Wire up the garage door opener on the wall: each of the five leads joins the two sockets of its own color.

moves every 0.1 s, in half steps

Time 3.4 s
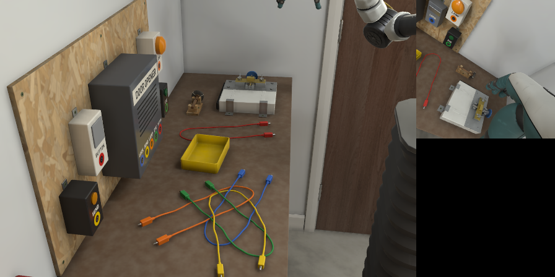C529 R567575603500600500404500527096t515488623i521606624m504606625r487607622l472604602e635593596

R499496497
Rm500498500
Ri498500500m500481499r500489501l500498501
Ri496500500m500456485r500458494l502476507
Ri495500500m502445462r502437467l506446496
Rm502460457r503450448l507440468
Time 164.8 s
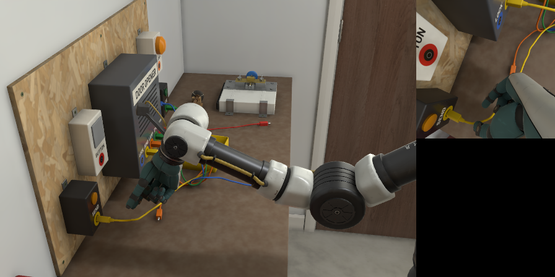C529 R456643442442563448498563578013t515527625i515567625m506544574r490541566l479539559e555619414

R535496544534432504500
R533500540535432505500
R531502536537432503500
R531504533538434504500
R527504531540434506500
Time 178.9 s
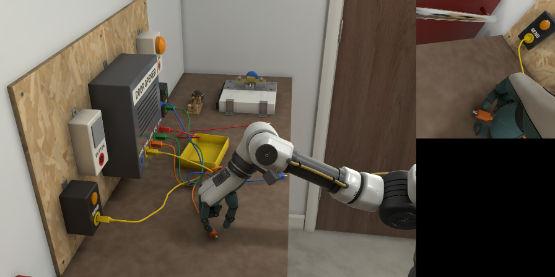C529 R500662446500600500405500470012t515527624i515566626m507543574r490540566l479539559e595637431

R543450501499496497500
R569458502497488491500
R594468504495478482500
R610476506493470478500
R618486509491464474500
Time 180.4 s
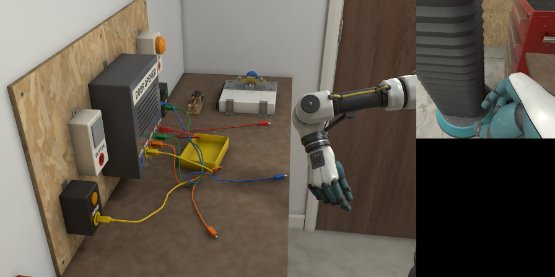C529 R578657458555581481465502406012t515527624i515566626m507543574r490540566l479539559e628591473

R533496506491494496500
hold
hold
hold
hold
hold
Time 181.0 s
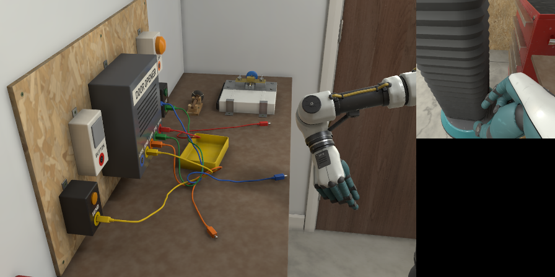C529 R580657459557580479466500406012t515527624i515566626m507543574r490540566l479539559e629589473

R498498499
hold
hold
hold
B500499501
B499496505
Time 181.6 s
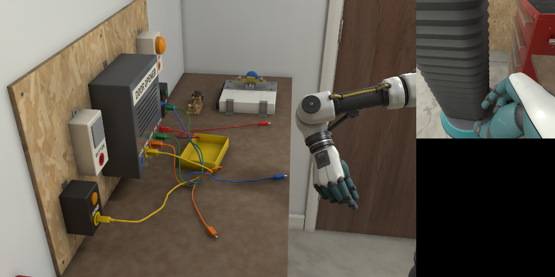C529 R580657459557580479466500406012t515527624i515566626m507543574r490540566l479539559e629590473

B498491510
B496486515
B495481520
B495477525
B494473530
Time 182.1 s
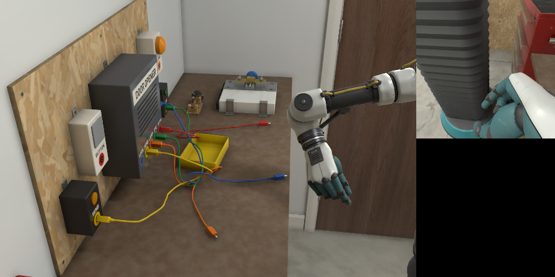C529 R577657465558580483472500404012t515527624i515566626m507543574r490540566l479539559e624590482

B493469534
B493466538
B492463541
B492461543
B491459545
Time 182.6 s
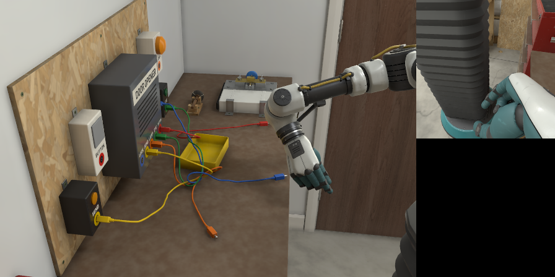C529 R567657476560580491486500401012t515527624i515566626m507543574r490540566l479539559e612590500

B491458547
B491456548
B491456548
R498498499 B491457547
B492459546
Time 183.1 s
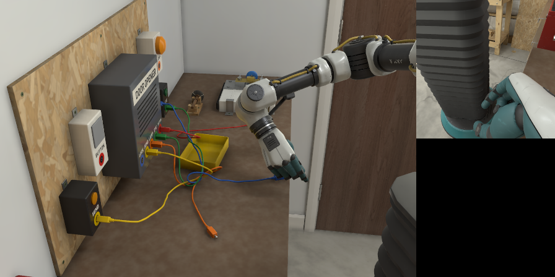C529 R554657489560580502503500400012t515527624i515566626m507543574r490540566l479539559e594590520

B492460544
B492462542
B492464539
B493468536
B494471532
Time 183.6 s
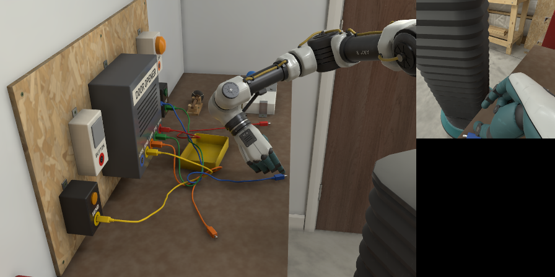C529 R540657498559580511518500402012t515527624i515566626m507543574r490540566l479539559e575590534

B494475528
B495479523
B496484519
B497488513
B498493508
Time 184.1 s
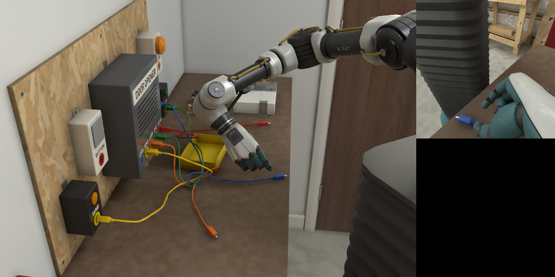C529 R533657501558580516526500404012t515527624i515566626m507543574r490540566l479539559e564590541

hold
hold
hold
hold
hold
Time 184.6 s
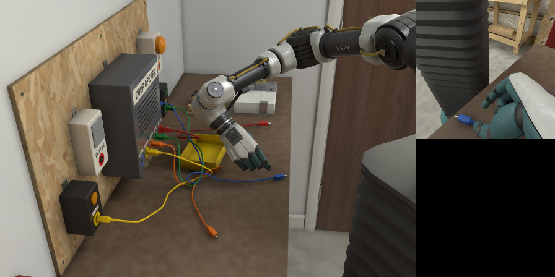C529 R532657501558580516527500404012t515527624i515566626m507543574r490540566l479539559e564590541

R504498505
R507498507
R509496508500502500500
R505496506
hold
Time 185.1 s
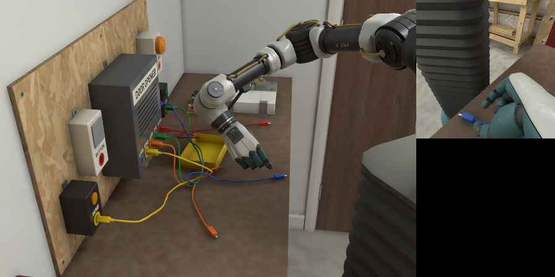C529 R533657503558580515526499403012t515527624i515566626m507543574r490540566l479539559e563586542

R502498501
hold
hold
hold
R514504497
R526512498502502501500
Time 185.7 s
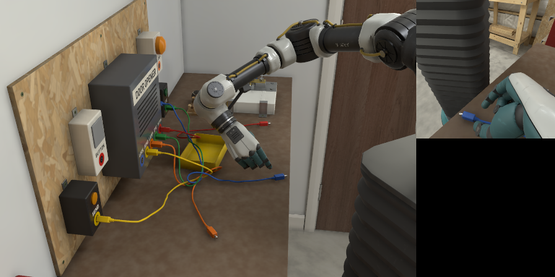C529 R534657504558580515526499403012t515527624i515566626m507543574r490540566l479539559e563585543

R532520500
R529524500
R523528499500502500500
R518528498500504500500
R513526499
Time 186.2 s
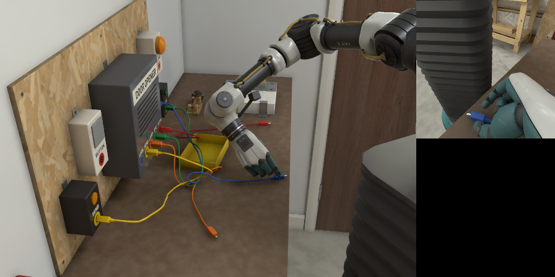C529 R540664504559580515524500403012t515527624i515566626m507543574r490540566l479539559e565584544

R507522500
R504516498
R502510497
R501504498
hold
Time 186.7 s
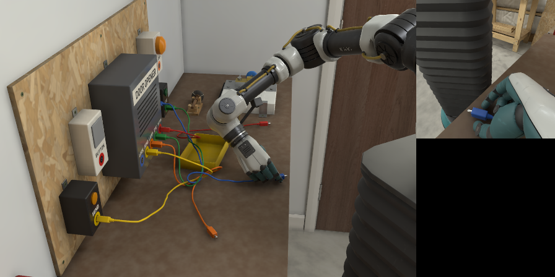C529 R541668504559580514523500403012t516527624i515566626m507543574r490540566l479539559e568590543

R501500498
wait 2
Rt499505500i500494500
hold
Rt499505500i500493500
Rt499505500i500492500
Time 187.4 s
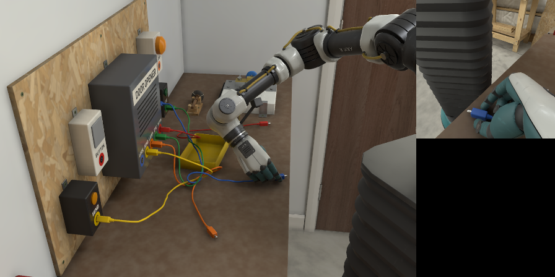C529 R541668504559580514523500403006t516531625i516562626m507543574r490540566l479539559e568590543

Rt499505500i501492500
Rt499505500i501490499
Rt500502499i501492498
Rt500506497i502489496m500500499r500500499l500500499
Rt500511496i503486495m500500497r500500497l501500497
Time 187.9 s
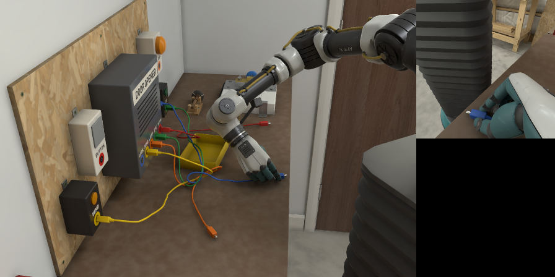C529 R541669504559580514523500403002t516532625i516556627m507543574r490540566l479539559e568590543

Rt499514496i502488495
Ri501489496m500500497r500500497l501501497
Ri501490496m500500497r500500497l501500498
Ri502490496m500500497l500500498
Rt500514496i502490496m500500497r500500497l500500498
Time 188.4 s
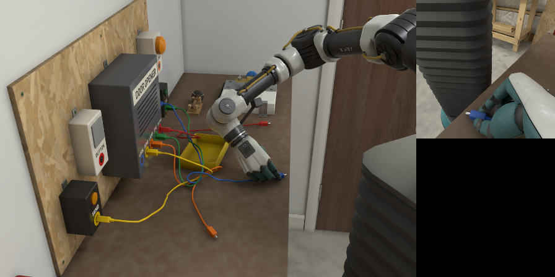C529 R541669504559580514523500403002t516532625i516554626m507543569r490540561l479539555e568590543

hold
R502498501t500516495i502488495m500500497r500501497l500501498
R502490501t500518494i502486494m500500497l500501498
R499480497i502486494m500500497
R494464488504502498500t501517495i501488495m500501498r499501499l500501499
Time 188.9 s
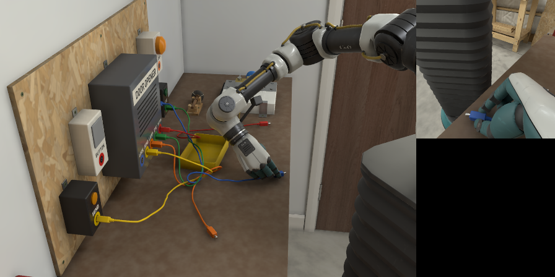C529 R541667504558580514523500403002t515531625i517554626m507543564r490541557l479541552e567587543

R485450475509506497500t501512497i501493497m500501498r499501499l500501499
R468442458517514500500t501511497i500495498m500501499
R451440444525522505500t502512497i501495498r500501500
R437448430533530513500t502513497i501495498m500500501l500500501
R428456421536536522500i501495498
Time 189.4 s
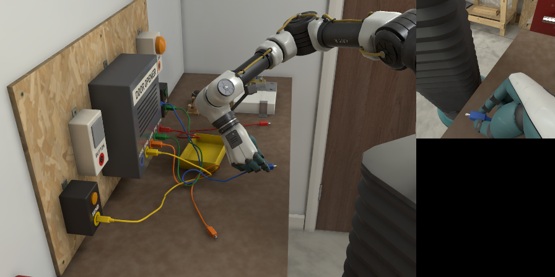C529 R530654492558579520506520402003t515531625i516554626m507545563r490542557l478541552e561581543

R421468414536542532500t502514496i501494497
R417474416535548541500t502516495i501493497l501500500
R415478419530552545500t502518494i501492496m500500499r500501499
R415476427523556548500t502518494i502490496l500500499
R419472437516562547500t502518494i503486494
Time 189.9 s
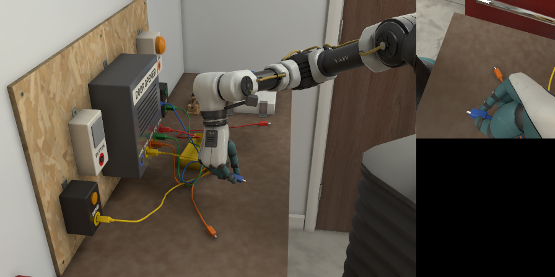C529 R508648473537591521456537418001t516535624i516558627m507545563r490543556l478542551e562604534

R426468449511564547500i503481493
R433466463507566543500
R441466474503568538500
R447466485498570535500m500501500
R454466493494572533500
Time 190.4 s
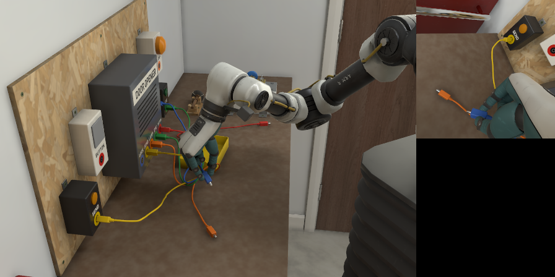C529 R492640465513599508410515460001t516535624i516557627m507545563r490543556l478541551e563624516

R461470504492572529500
R469474510492574526500
R474476516491574523500
R479480520490574522500
R484484523490574522500
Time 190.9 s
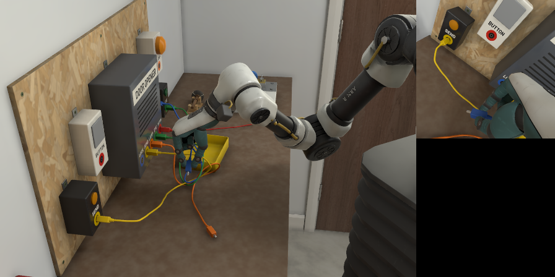C529 R483633468493600496402494521001t516535624i516557627m507545563r490543556l478541551e565636498

R490488525488574521500
R493490527490576522500
R496492527490574522500
R497494525491574523500
R499494523493574524500
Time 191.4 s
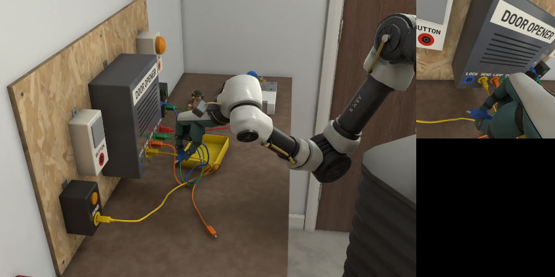C529 R480631475470595497437483576001t516535624i516557627m507545563r490543556l478541551e567641481

R497494518495574528500
R495494514497572532500
R489492512499568536500
R482494512503564538500
R474502516504558537500t500511497i502486495
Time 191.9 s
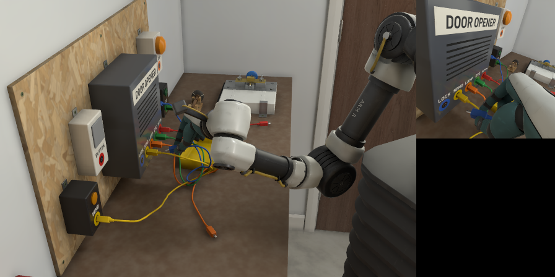C529 R476630480448583520496474597001t516535624i516557627m507545563r490543556l478541551e566641466

R469514517503548531500t500507498i502490497
R473528515502528518500t500508498
R479538510m500499501l501500501
R488538504r500500501
R493530500
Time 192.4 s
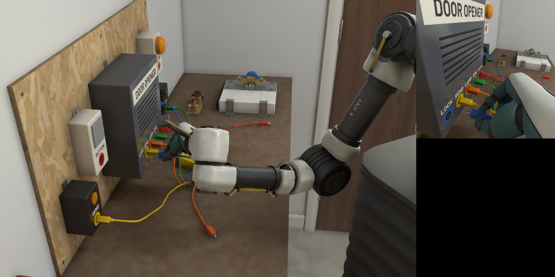C529 R470638483444577530516474595002t516534624i516557627m507544564r490543557l478541552e563640465

R497518498
R498508499
hold
hold
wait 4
R504494498
